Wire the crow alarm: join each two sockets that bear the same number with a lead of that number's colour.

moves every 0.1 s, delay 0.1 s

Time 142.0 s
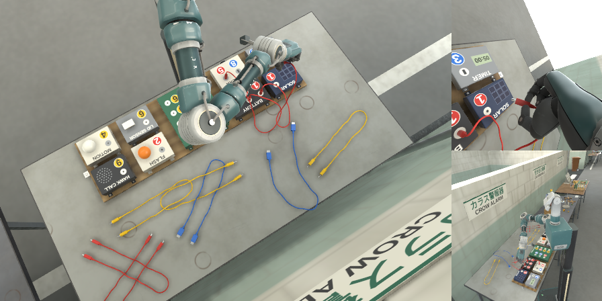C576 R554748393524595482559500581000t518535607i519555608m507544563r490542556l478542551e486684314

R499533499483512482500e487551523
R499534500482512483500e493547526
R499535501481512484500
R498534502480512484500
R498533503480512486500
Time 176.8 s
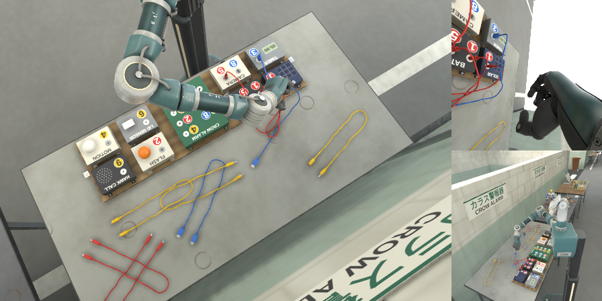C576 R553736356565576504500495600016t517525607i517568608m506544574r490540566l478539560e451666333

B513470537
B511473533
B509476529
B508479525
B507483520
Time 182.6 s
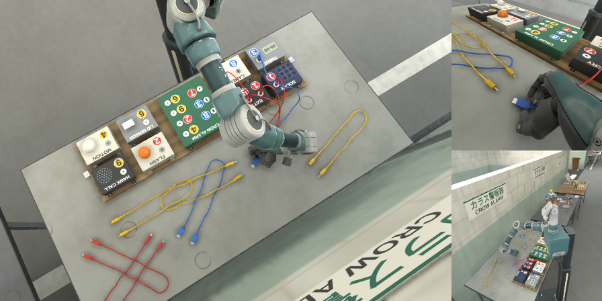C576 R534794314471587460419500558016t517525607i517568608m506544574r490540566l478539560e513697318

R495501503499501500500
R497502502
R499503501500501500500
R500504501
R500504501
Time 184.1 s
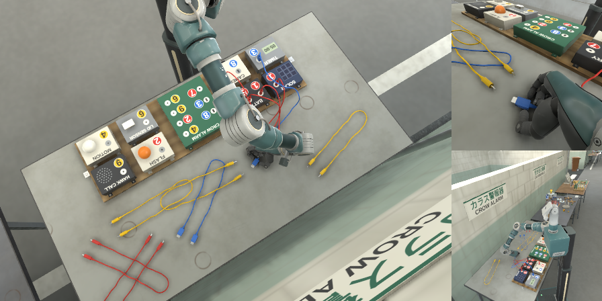C576 R533798314470587460420500559016t517525607i517568608m506544574r490540566l478539560e513701319

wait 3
R499500502
R499501502t500503500i500497500
Rt501505500i501495500
hold
Ri500495500
Ri500495500
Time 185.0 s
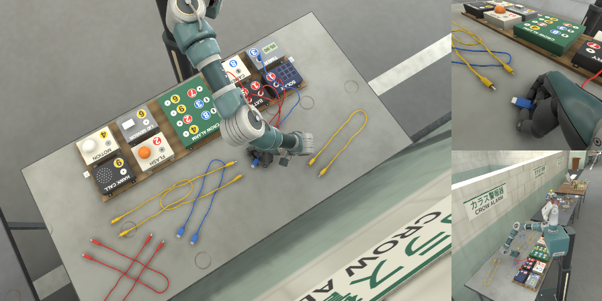C576 R532799315470586460420500560010t518529606i518565608m506544574r490540566l478539560e513701319

Rt499502500i500495500
Rt499502500i500495500
Rt500501499i501498499
Rt501508496i502492495m500500498r500501498l501500498
Rt501514493i503487492m500500497r500500497
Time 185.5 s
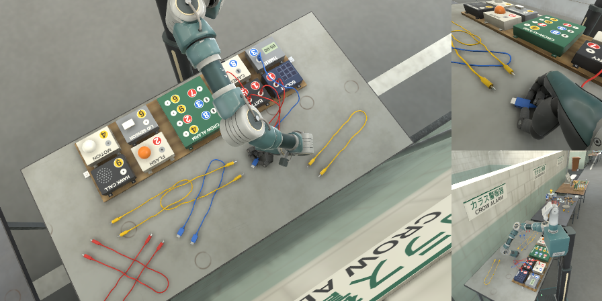C576 R532799315470586460420500560007t518530606i518560608m506544574r490540566l478539559e513701319

Rt501515493i502485492m500500497l501500497
Rt501516493m500500497r500500497
Rt500511495i498488494m500500497r500500497l501500497
R499498501t501513494m500500497
R499495502t502515492i496486492m500500497r500500497l500500498
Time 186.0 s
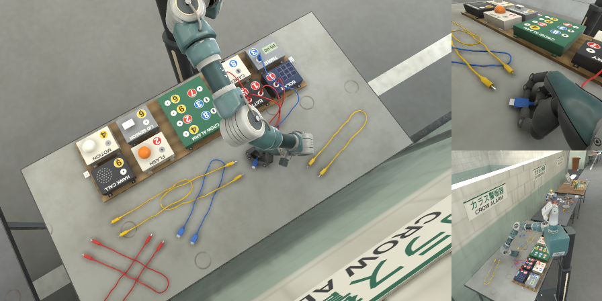C576 R532799315470586460420500560005t518532606i521560608m506544569r490540561l479539555e513701319

R499487502t501514493m500500497l500500498
R499480502501500499500t500509495i502489494m500500497r500501497l500500498
R499474502507500495500t500508496i502491495m500500497r500501497l500501498
R498470503513499490500i502490495m500500497
R496469505518499486500m500501498r500501498l500501499
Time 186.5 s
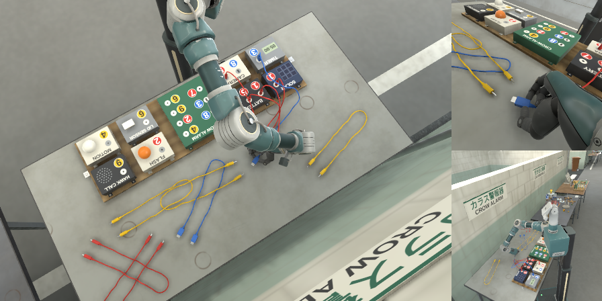C576 R532790315475590466419500559005t518532607i518560609m506544565r490541558l479540552e509695316

R495470507521500485500t500511495i502488494l500501499
R494470509522500485500t501512494i503487493m500501499r499502499
R493470511521499484500t501514492i503485491l500501499
R491471514521499484500t501516491i503484490
R488471516522498485500t502517491i501483489
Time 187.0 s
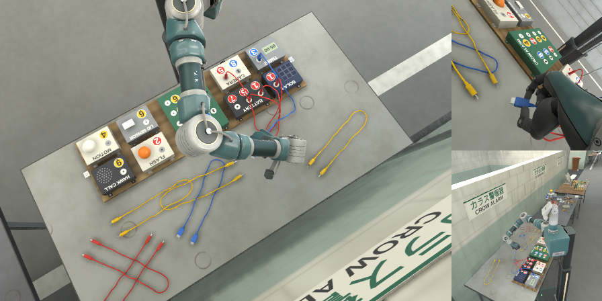C576 R530774321503600503418501558005t518532607i522560609m506545563r490542556l478541551e485686308

R486472520522498485500
R484474524522498485500t502517490
R481477529523498485500
R478480534523497485500
R475486538521496486500
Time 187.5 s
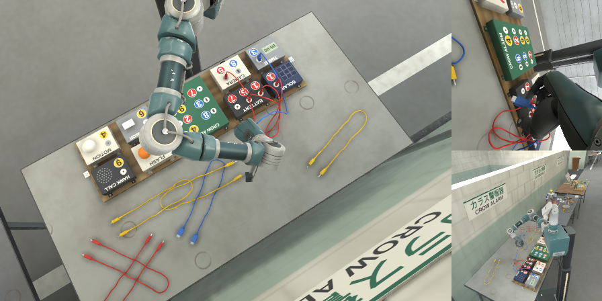C576 R523759334528586543416500555006t519532607i518560609m506545563r490543556l478542551e461683308

R474493541520495488500
R474504541518495490500
R476512538516495491500
R485509524510497495500t501516491i504484491
R494503509t500514492i503486492
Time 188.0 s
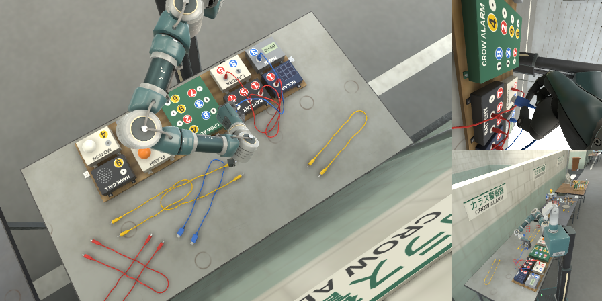C576 R510759355538560570412500547006t519532607i518560609m506545563r490543556l478542551e448684311

Rt500513493i503487493
Rt500508495i502491495r500501499
hold
hold
Rt500508496
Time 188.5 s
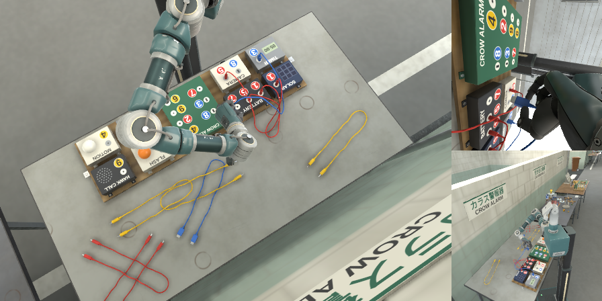C576 R509759356538560571412499547006t519532607i519560609m506545563r490543555l478542551e447684311

hold
B500501497
B501504488
B503509474
B505514459
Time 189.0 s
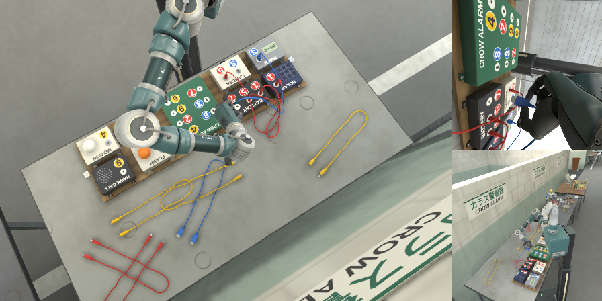C576 R508759355539560570413499549006t519532607i518560609m506545563r490543555l478542551e446684312

B506518448
B507521439
B509524432
B510525426
B510525424
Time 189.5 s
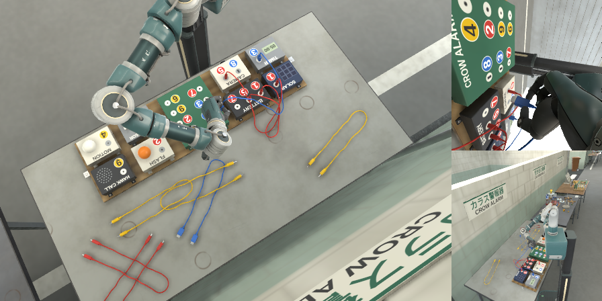C576 R499759359553560560426500567006t519532607i518560609m506545563r490543555l478542551e430684327

B509525425
B509524429
B508522435
B507519443
B505516453
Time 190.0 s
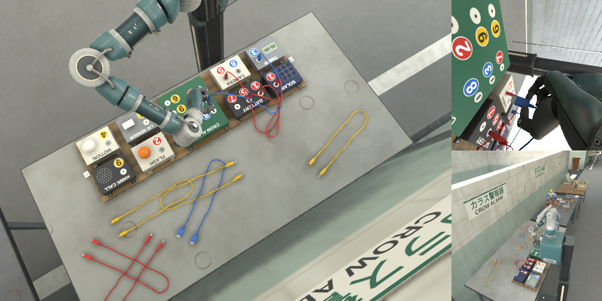C576 R488759365567560544446499584006t519532607i518560609m506545563r490543555l478542551e413684353

B504512465
B503507479
B501502492
hold
hold
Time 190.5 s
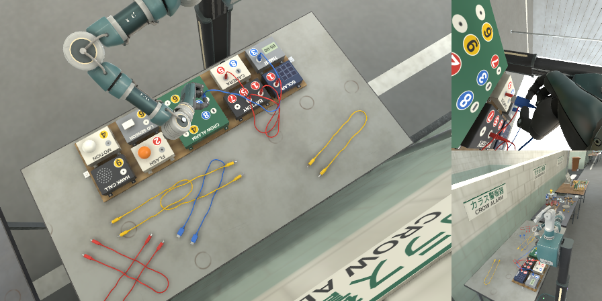C576 R484759367571560537454499589006t519532607i518560609m506545563r490543555l478542551e408684365

hold
hold
hold
hold
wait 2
R501515513502498496500
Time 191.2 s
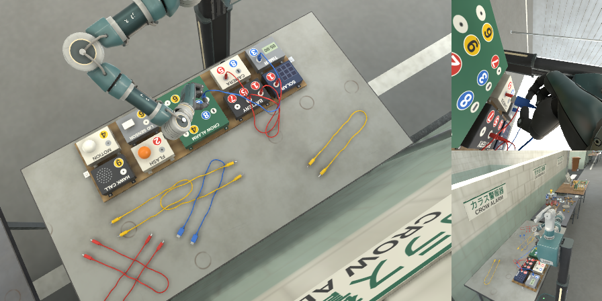C576 R484759367571560538453499588006t519532607i518560609m506545563r490543555l478542551e408684365

R501530523504496493500
R500534522503495493500
R500529513502496495500t501510495i502489494
R500523506t501512494i502488493
R500518503500499499500t501511495
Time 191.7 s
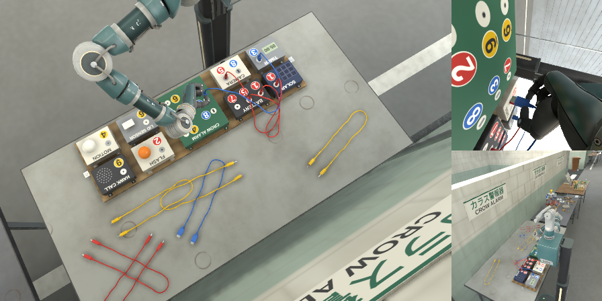C576 R484772375574551545448500586006t519532607i518560609m506545563r490543555l478542551e413688360

R500510502t500508496i501491495
Ri502491495
hold
hold
hold
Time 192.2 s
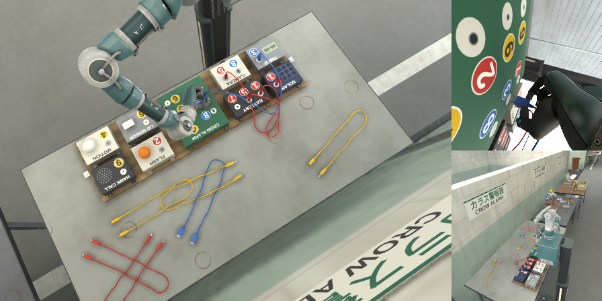C576 R484777375574550546447500585006t519532607i518560609m506545563r490543555l478542551e415690358

hold
hold
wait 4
R501501502501500497500t500511494i502488493r500500501
R502502502501500494500t500512494i502487493
R502502502501500495500
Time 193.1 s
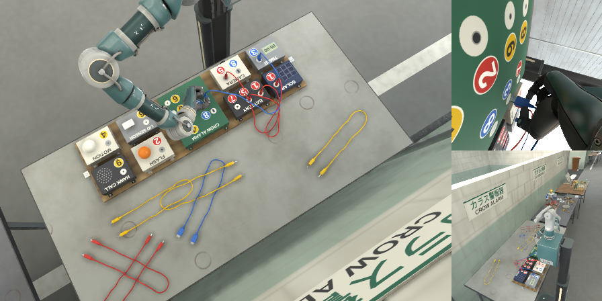C576 R485777375575547546447501585006t519532607i518560609m506545563r490543556l478542551e415691358

hold
hold
R500499501
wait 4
R500500501499500499500
R499502501498499499500
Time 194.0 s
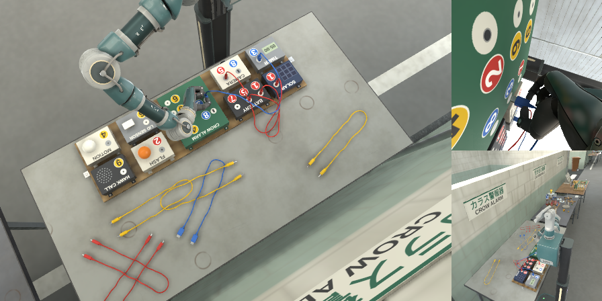C576 R485777375577545546448502585006t519532607i518560609m506545563r490543556l478542551e416691357

R499504502
R500506502
R501505501
Rt502514493i503486491r500500499
Rt503516491i504483489
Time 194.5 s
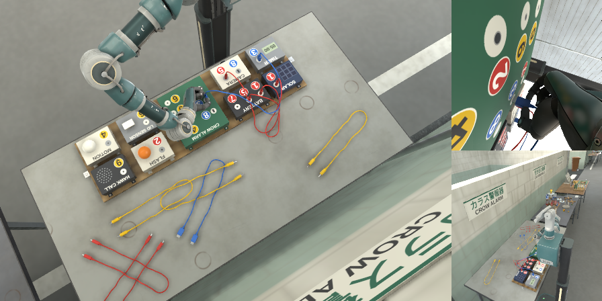C576 R485779375577545546447504585006t517532607i518560609m506545563r490543556l478542551e416692357

Rt503519489i504481487
Rt503521488i505479486
Rt503523486i505477484
Rt504526483i506476481
hold
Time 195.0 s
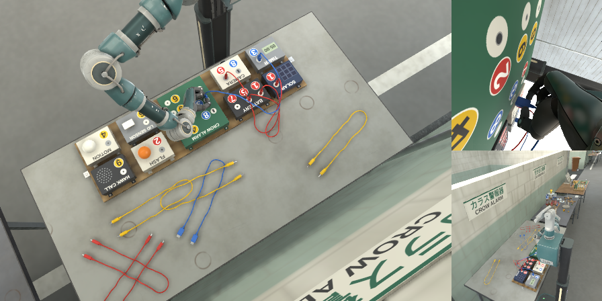C576 R485779375577545546447504585006t518532607i518560609m506545563r490543556l478542551e416692357

hold
hold
R500501502
hold
hold
